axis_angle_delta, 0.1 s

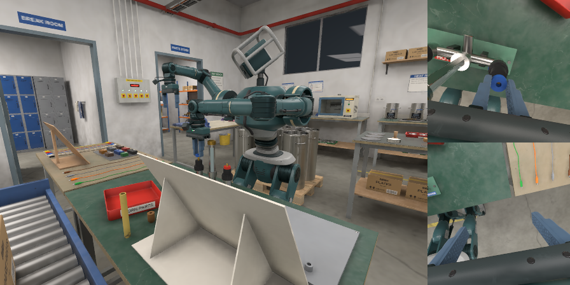R 285 -437 363, 0 0 -100, 0 -100 0, 110. L 393 -85 158, -1 -1 -100, 0 -100 1, 26. Base. Camera 984 591 395, -70 -68 -20, -70 72 -2

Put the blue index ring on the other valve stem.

right position: 0.0 0.0 0.0
left position: 0.0 0.0 -1.0; gripper: 2.1
base: 0.0 0.0 0.0
